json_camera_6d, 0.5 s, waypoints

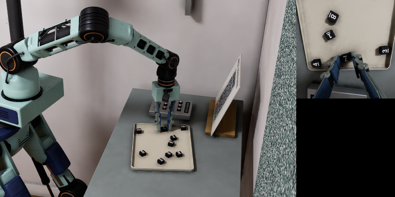R 62 102 1925, -2 87 49, -97 9 -21, 30. Base. Camera 1067, 3 -87 -49
{"arm": {"position": [0.062, 0.102, 1.925], "rotation": [0.232, 0.484, -0.844, -0.973, 0.093, -0.213], "gripper": 0.030}, "base": [0.000, 0.000, 0.000]}

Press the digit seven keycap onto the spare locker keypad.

{"arm": {"position": [0.062, 0.102, 1.925], "rotation": [0.230, 0.485, -0.844, -0.973, 0.091, -0.213], "gripper": 0.000}, "base": [0.000, 0.000, 0.000]}
